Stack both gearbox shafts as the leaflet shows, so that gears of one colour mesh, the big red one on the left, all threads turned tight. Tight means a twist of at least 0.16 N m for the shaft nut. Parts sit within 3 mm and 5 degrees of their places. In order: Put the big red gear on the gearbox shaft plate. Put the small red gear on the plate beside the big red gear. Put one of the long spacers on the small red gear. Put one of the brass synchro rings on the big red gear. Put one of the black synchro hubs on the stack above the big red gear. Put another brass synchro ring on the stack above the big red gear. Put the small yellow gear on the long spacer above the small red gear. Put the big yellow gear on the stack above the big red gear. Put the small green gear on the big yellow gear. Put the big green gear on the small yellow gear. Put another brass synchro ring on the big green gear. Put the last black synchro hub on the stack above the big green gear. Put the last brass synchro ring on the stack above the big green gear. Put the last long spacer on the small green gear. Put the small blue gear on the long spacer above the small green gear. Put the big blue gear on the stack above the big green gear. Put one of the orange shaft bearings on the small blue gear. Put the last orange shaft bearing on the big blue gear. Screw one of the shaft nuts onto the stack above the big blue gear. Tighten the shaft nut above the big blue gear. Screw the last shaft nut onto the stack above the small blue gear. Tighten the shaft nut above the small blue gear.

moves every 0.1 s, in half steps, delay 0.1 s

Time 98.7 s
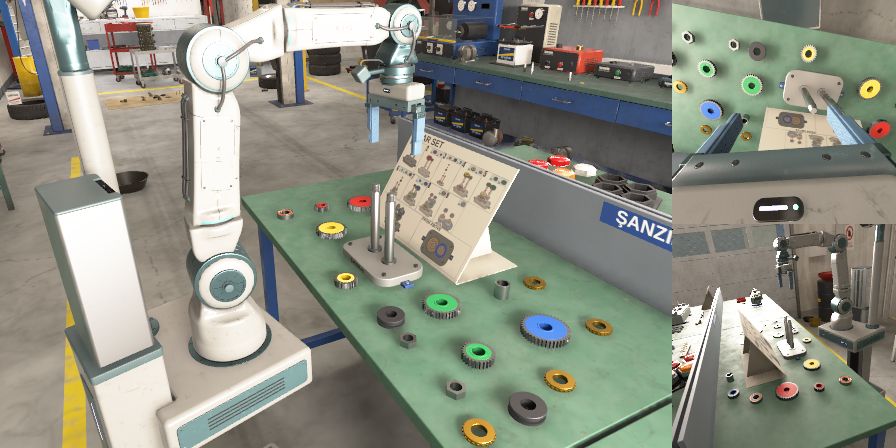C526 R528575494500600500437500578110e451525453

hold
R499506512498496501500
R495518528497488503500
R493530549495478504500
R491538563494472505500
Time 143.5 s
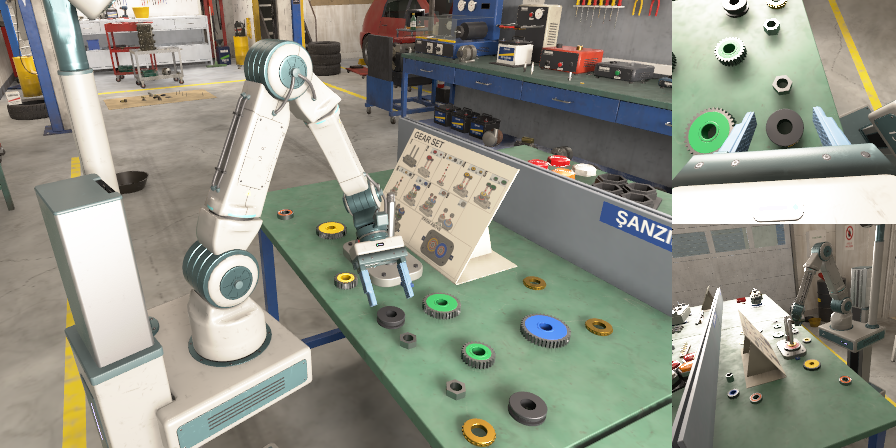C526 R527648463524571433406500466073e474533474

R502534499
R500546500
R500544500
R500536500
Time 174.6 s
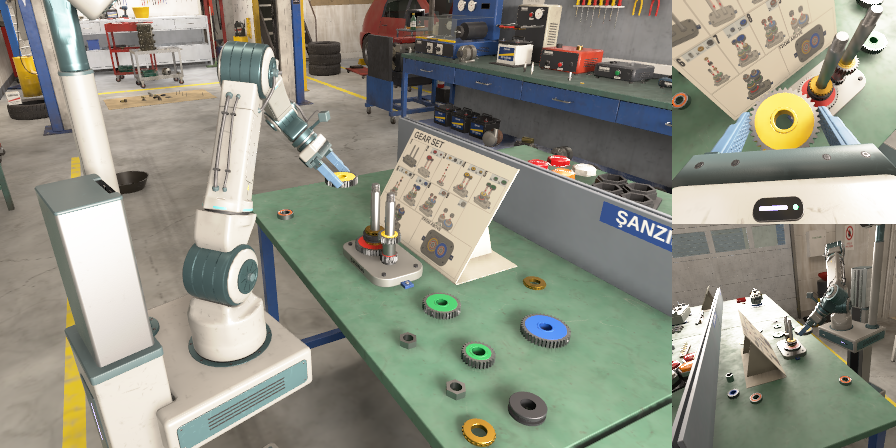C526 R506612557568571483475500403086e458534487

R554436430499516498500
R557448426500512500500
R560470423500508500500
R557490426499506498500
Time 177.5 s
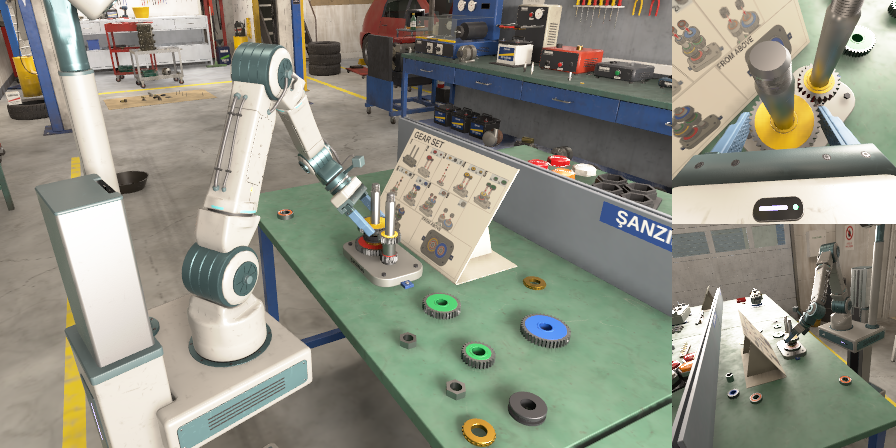C526 R524638533566571476465500406086e465535488

R500498500500500500510
R500498500500500500509
hold
hold
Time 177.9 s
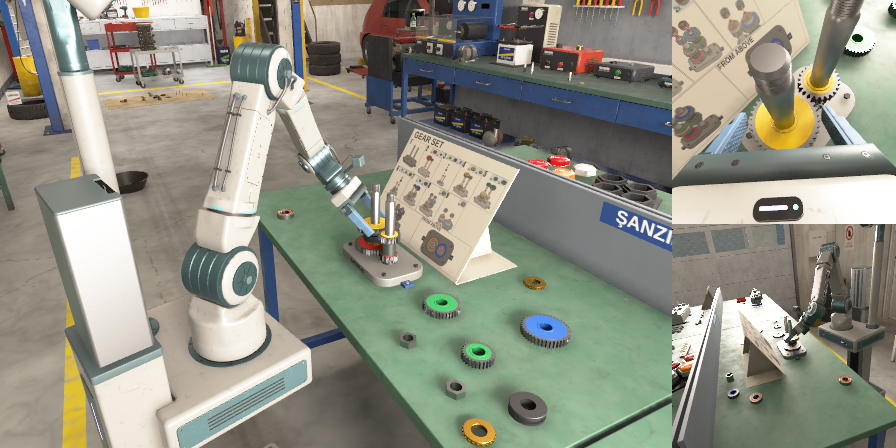C526 R524638533566571476465500406095e465535488

hold
R499500498
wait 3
R496478502
R495454502
R493424499500504500500
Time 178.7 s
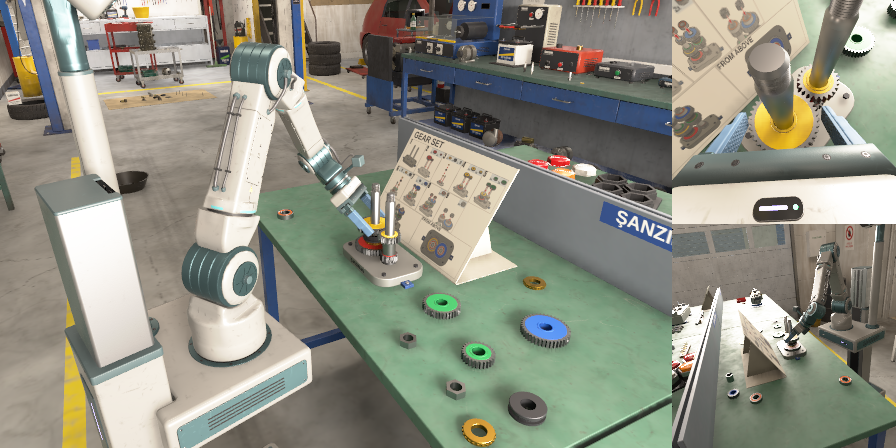C526 R524635533566571476465500406095e463534485

R497408488500508500500
R514408463501512502500
R535424436502516504500
R553446417502518504500
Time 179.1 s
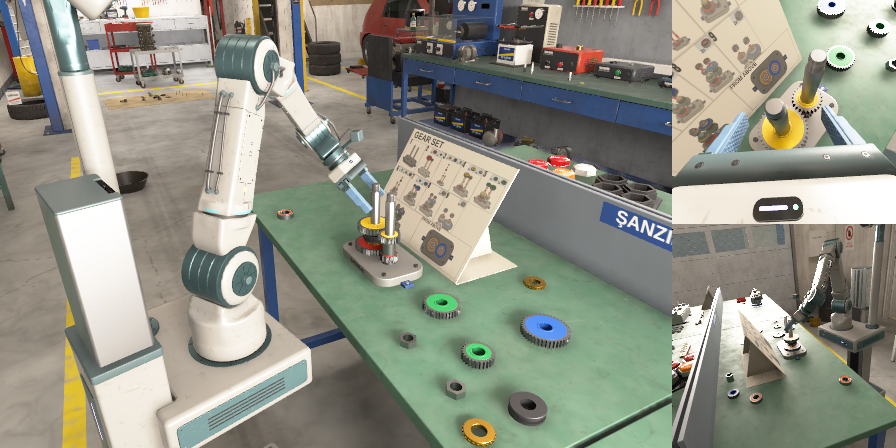C526 R525618529564572472460500409095e459529474

R560466409502520504500
R562482404502520504500
R561494401502520504500
R561502401502518504500
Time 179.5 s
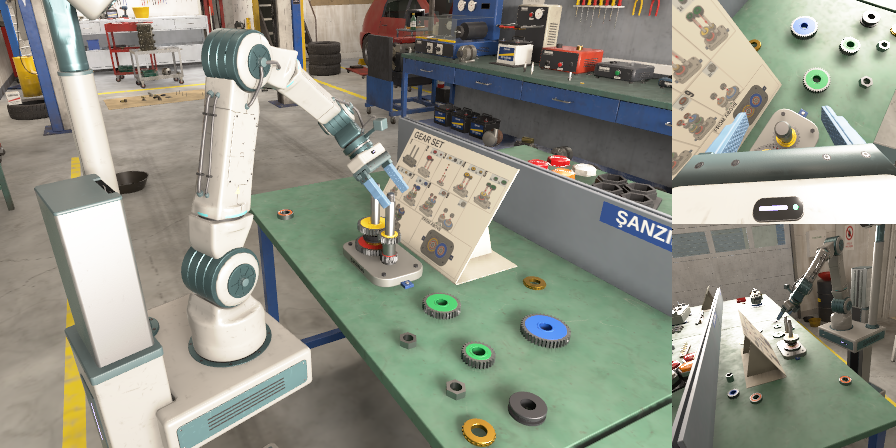C526 R537611510557574465447500415095e458527466

R558510400502518504482
R556518400502518504500
R554524401503520501500
R552530400503520501500
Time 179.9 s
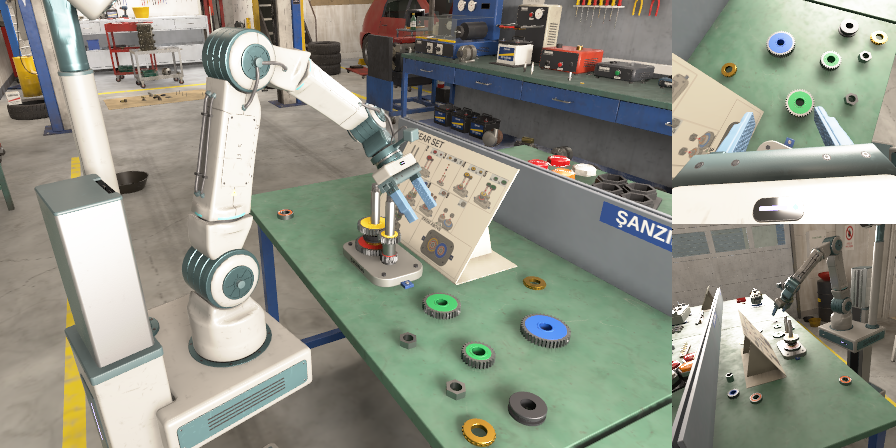C526 R549614489550576459437500423077e461527463

R547534400503520503500
R544540402503520503500
R540544403503520503500
R536552405502522504500
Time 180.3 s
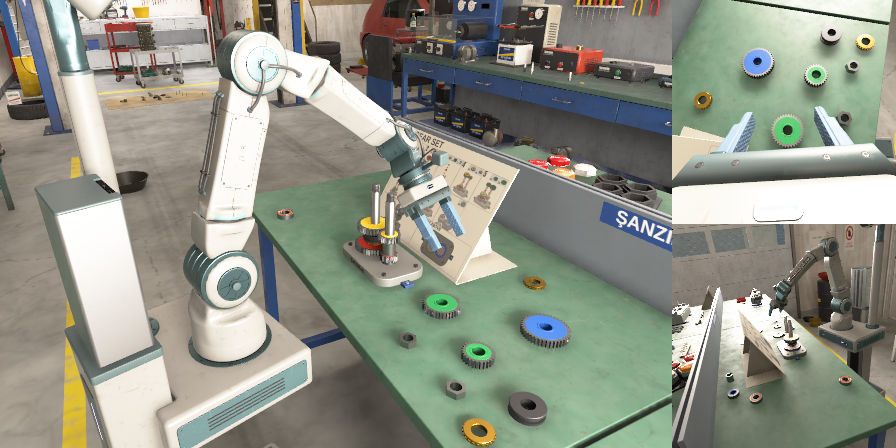C526 R558622468542578454426500433077e468529463

R532556405503522503500
R526562407503522503500
R518566409503522503500
R513570415503522503500
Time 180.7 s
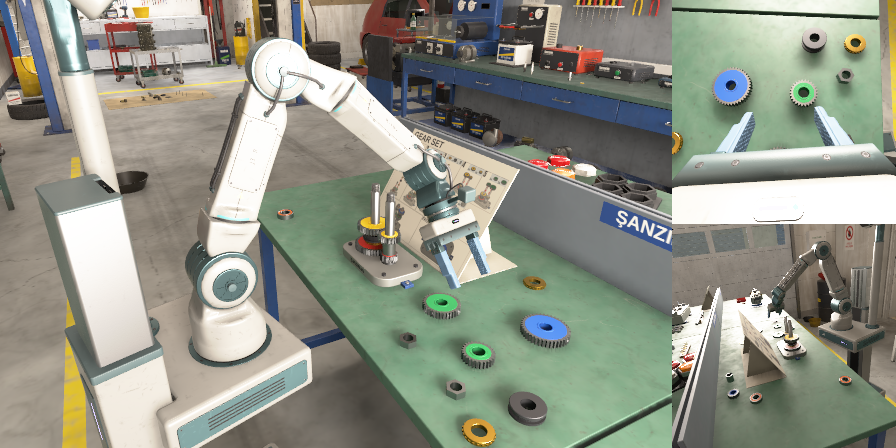C526 R564634449533580450416500446077e480533464

R505570423505520502500
R501556443504516500500
R498540461503512501500
R498520481
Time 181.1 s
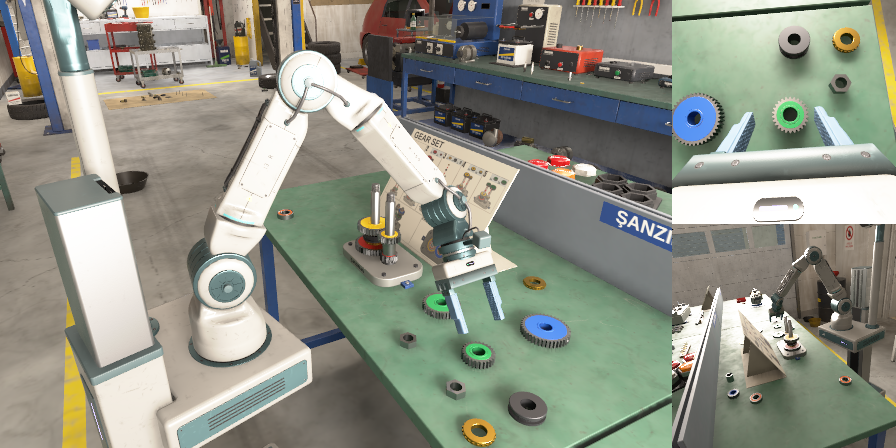C526 R566647434525582448410500457077e489537464

hold
hold
hold
hold
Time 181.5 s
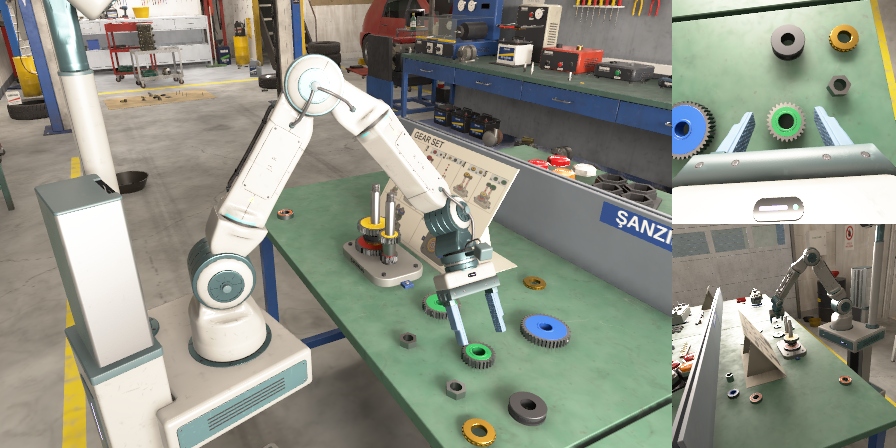C526 R565648433524582448409500458077e490538464

hold
R500516500
R499534498
R497546499
R497546499
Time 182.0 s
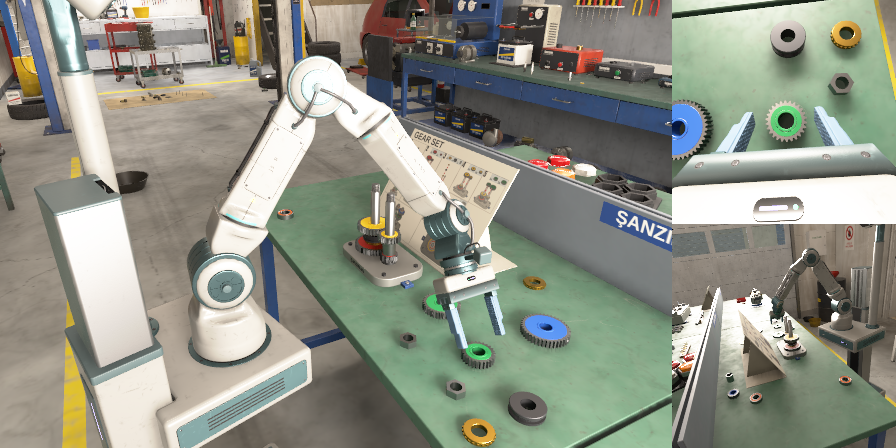C526 R565653433524582448409500458077e493540466

R497536499
R500524500
R500510500
hold
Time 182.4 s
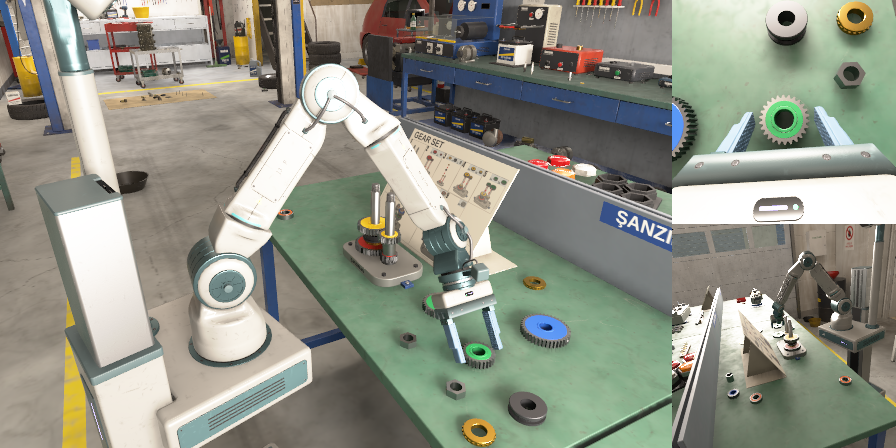C526 R565660433524582448409500458077e497543468

hold
R500500500500500500471
R500500500
hold
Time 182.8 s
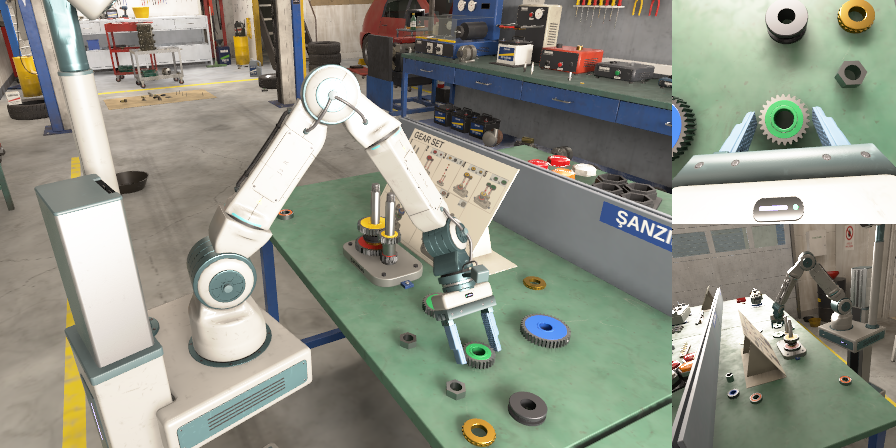C526 R565660433524582448409500458060e497543468

hold
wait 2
R499478503
R498452505
R491424519
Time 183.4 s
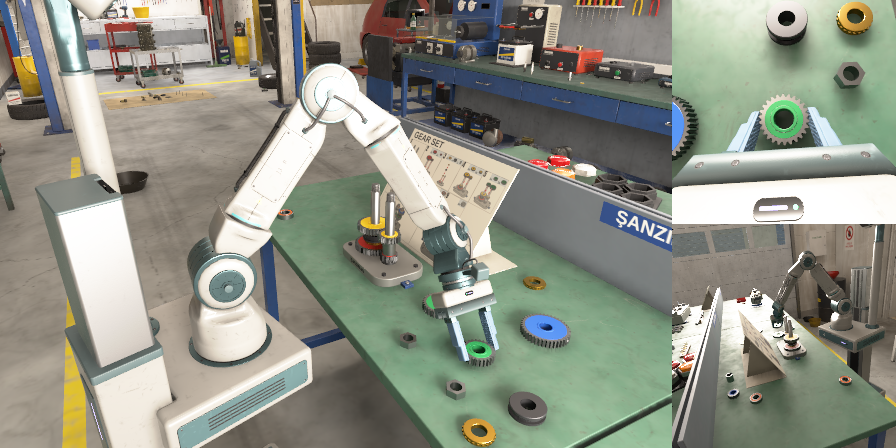C526 R565655433524582448409500458060e494540466

R484408538
R476404559
R470408570
R467418578
